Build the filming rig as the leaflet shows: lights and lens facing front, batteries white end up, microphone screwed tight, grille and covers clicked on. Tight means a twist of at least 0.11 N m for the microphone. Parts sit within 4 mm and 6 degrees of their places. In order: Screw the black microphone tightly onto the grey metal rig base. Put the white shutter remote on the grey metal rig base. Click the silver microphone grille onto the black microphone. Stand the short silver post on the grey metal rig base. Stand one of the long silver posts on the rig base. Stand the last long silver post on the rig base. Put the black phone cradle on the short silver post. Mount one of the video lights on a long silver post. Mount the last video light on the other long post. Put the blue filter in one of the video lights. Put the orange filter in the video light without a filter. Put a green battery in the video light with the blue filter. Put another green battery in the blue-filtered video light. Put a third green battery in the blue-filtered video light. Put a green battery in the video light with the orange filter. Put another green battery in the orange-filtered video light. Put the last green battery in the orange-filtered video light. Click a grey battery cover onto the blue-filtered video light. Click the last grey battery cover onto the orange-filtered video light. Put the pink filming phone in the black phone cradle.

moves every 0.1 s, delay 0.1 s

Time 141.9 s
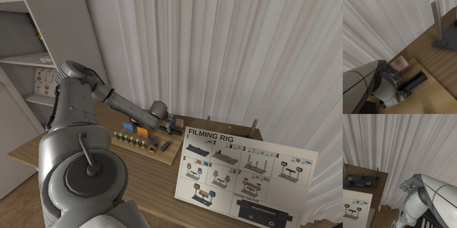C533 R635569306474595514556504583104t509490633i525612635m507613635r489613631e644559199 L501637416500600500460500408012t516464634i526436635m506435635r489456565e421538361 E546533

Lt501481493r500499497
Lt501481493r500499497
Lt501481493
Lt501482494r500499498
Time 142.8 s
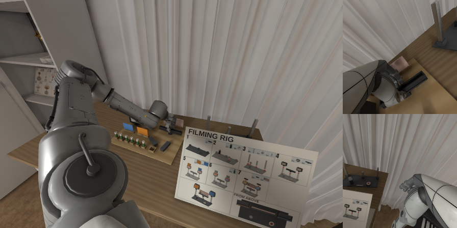C533 R635569306474595514556504583104t509490633i525612635m507613635r489613631e644559199 L501636416500600500460500408012t516464634i526436635m506436635r489453560e420537360 E546533

L500483498t501481493
L500486498t501481494
L500491498t501481494
Lt501481493m500509496
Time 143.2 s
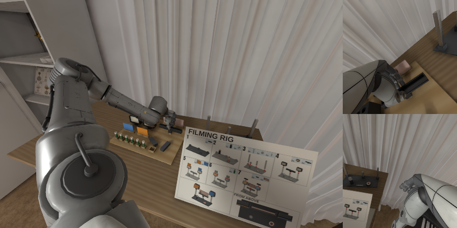C533 R635569306474595514556504583104t509490633i525612635m507613635r489613631e644559199 L501630416500600500460500408012t516464634i526436635m506436635r489453560e418535359 E546533

Lt501481493
Lt501481493
Lt501481493
L499494499t501481493
L499486499t501481493
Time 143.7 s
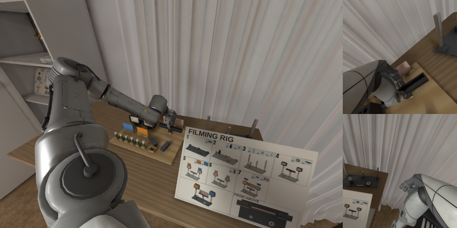C533 R635569306474595514556504583104t509490633i525612635m507613635r489613631e644559199 L501629416500600500460500408012t516464634i526436635m507436635r489453560e418535359 E546533

L502474498t501481493
L507463497500499500500t501481493
L517457497t501481493e508489502
L530457496500498500500t501481493e519490509
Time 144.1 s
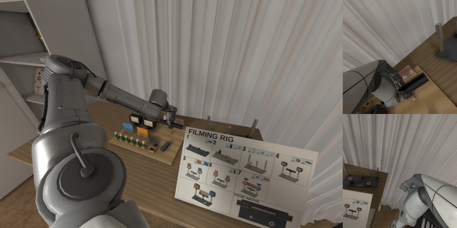C533 R635569306474596514556504583104t509490633i525612635m507613635r489613631e645559199 L502618416500600500461500408012t516464634i526436635m507436635r489453560e417531357 E546533

L542463495500496500500t501481493e531492516
L549472495500495500500t501481493
L553478495501495501500t501481493
L555482494501495501500t501481493
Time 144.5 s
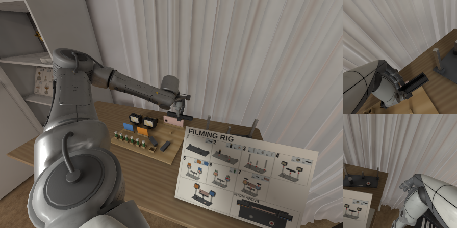C533 R635569306474595514556504583104t509490633i525612635m507613635r489613631e644559199 L520604415501600500466500406012t516464634i526436635m507436635r489453560e430528363 E546533

L555483493501495500500t500481493
L555484493501495500500t500481493
L555484493501494500500t500481493e559495513
L555484494501494500500t500481493i498509497e560494509
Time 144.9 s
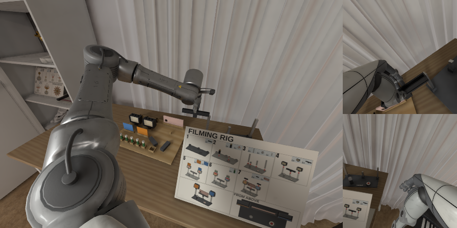C533 R635569306474596514556504583104t509490633i525612635m507613635r489613631e644559199 L543597413500600500473500404012t516464634i526436635m507436635r489453560e451526369 E546533

L555483494501495500500t500481493e560496505
L555484493501495500500t500481493e560499502
L555486493501495499500t500481494e561501499
L555490493501495499500t500481494e562503496
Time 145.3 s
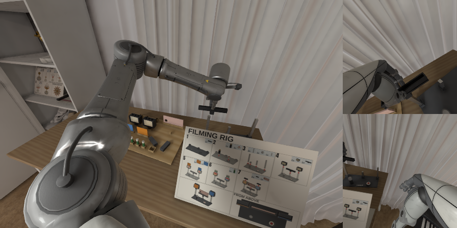C533 R634569306474596514556504583104t509490633i525612635m507613635r489613631e644559199 L565591411500600501481500402012t516464634i525436635m507436635r489453560e475523370 E546533

L552502494501496500500t500481494
L546519494501496500500t500481493
L534536496t500481493
L519545497501499499500t500481493
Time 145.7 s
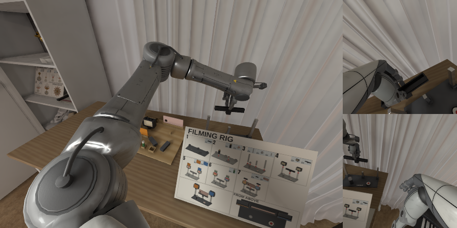C533 R634569306474596514556504583104t509490633i525612635m507613635r489613631e644559200 L586595409499600501487500401012t516464634i525436635m507436635r489453560e495529368 E546533

L507545498t500481493e518528501
L500538498t500481493
L499526499t500481493
L499516498t500481493
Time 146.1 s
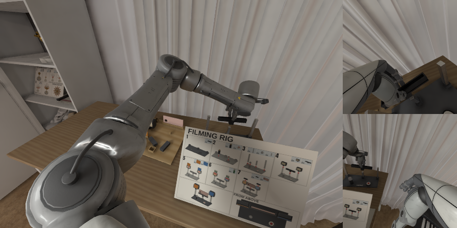C533 R634569306474596514556504583104t509490633i525612635m507613635r489613631e644559199 L590612408500600501488501401012t516464634i525436635m507436635r489453560e499537368 E546533

L499508498t500481493
L499503498t500481493
Lt500481494
Lt499481494
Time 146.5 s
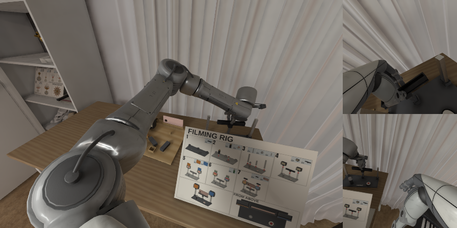C533 R634569306474595514556504583104t509490633i525612635m507613635r489613631e644559199 L590615409500600501487501401012t516464634i525436635m507436635r489453560e499538369 E546533

Lt499481494
L499500498501500500500t499481493
L498498497502501499500t499481493
L497496496503502498500t499481493
L497495496504502498500t499481493
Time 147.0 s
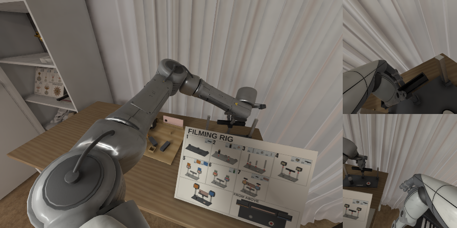C533 R634569306474595514556504583104t509490633i525612635m507613635r489613631e644559199 L589614408501600503487503401012t516464634i525436635m507436635r489453560e498538369 E546533

L498496497t499481493
L500500497t499481493
L500503498t499481493
L500504498t499481493
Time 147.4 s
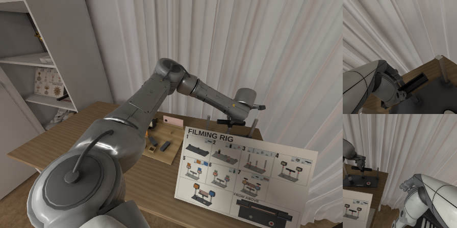C533 R634569306474595514556504583104t509490633i525612635m507613635r489613631e644559199 L589614408503600506485506401012t516464634i525436635m507436635r489453560e497538369 E546533

L499504499t499481493
L499505498t499481493
L499505498t499481493
L500505498t499481493
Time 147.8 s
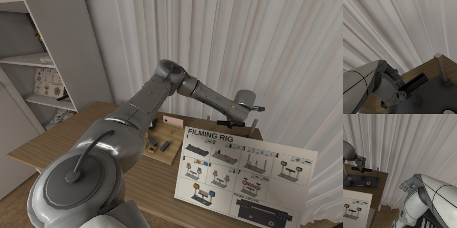C533 R634569306474595514556504583104t509490633i525612635m507613635r489613631e644559199 L589616408503600506485506401012t516464634i525436635m507436635r489453560e497539370 E546533

L500504499t499481493
L499504499t499481493
L499504498t499481493
L500504498t499481493
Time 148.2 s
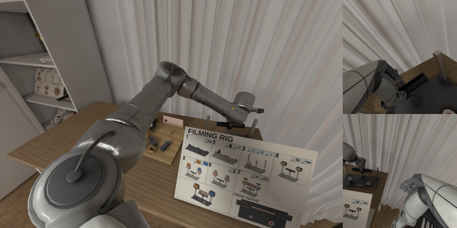C533 R634569306474595514556504583104t509490633i525612635m507613635r489613631e644559199 L589618408503600506485506401012t516464634i525436635m507436635r489453560e497541370 E546533

L500502498t499481493
Lt498481493
Lt498481493
Lt498481493i499509497
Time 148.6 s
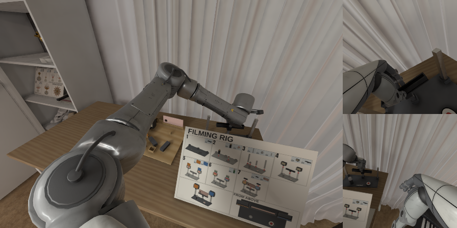C533 R634569306474595514556504583104t509490633i525612635m507613635r489613631e644559199 L589620408503600506485506401012t516464634i525436635m507436635r489453560e497541370 E546533

Lt499488496i499506498m500506497
Lt500497499i500501499m500501499
L500497498t500501500i500499500m500499500
L500496498
L499493498i500499500e503497498
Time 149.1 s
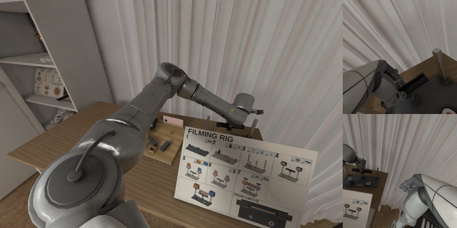C533 R634569306474595514556504583104t509490633i525612635m507613635r489613631e644559199 L589619408503600506485506401015t516466634i526435635m507434635r489453560e497541370 E546533

L499487499t500501500m500499500
L499478499t500503500i500496500m500496500
L496467499t499508500i500492500m500491500r500502504
L489460500500501500500t498510500i500490500m500489500r500501505
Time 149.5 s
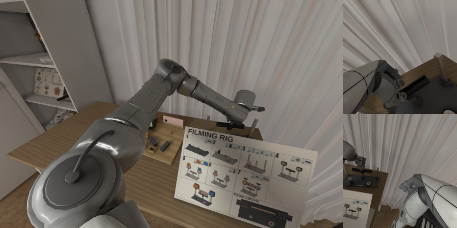C533 R634569306474595514556504583104t509490633i525612635m507613635r489613631e644559199 L589613408503600506485506401020t516468634i526432635m507431635r489453561e496536369 E546533

L474462503t498510500i500489500m500489500r500501506e475481502
L460471506499502500500r500501506e464483504
L450486509499502501500e456491505
L446499510499503501500r500501503e453499505
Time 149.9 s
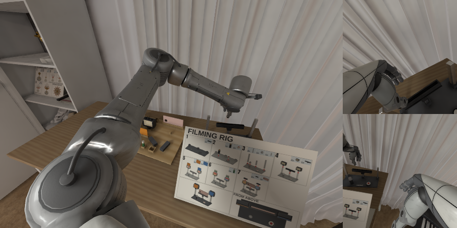C533 R634569306474595514556504583104t509490633i525612635m507613635r489613631e644559200 L577599410504600506483506402043t514479634i526420635m507419635r489456569e479528371 E546533

L445508510499503501500r500501502e453504504
L445510509499503501500e453504501
L445510509499503501500
L446510509499503501500
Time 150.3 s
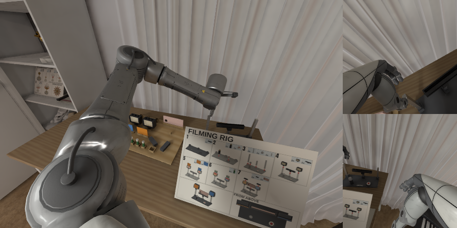C533 R634569306474595514556504583104t509490633i525612635m507613635r489613631e644559199 L554602415503600505479505402045t514480634i526419635m507419635r489457571e458528371 E546533

L446511509499504501500
L446510509499504501500
L445510509499504501500
L446510509499503501500
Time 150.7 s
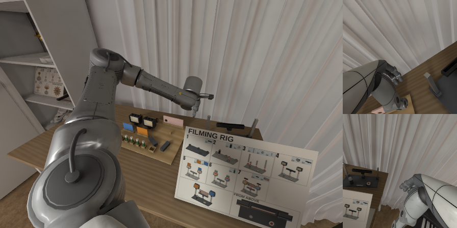C533 R635569306474595514556504583104t509490633i525612635m507613635r489613631e644559199 L532606419502600504473504404045t514480634i526419635m507419635r489457571e438530367 E546533

L446509510499503500500e465501486
L446510509498504500500e468500485
L446509509499504501500
L446510509499503501500
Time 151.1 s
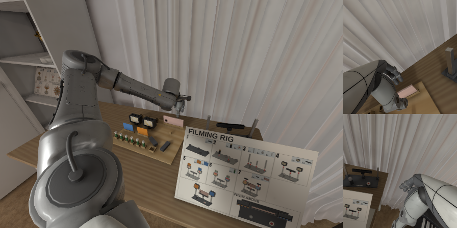C533 R635569306474595514556504583104t509490633i525612635m507613635r489613631e644559199 L510611424501600502468502405045t514480634i526419635m507419635r489457571e422530360 E546533

L445510509499503501500
L446510509499503500500
L446510509500503500500
L447509509500502500500
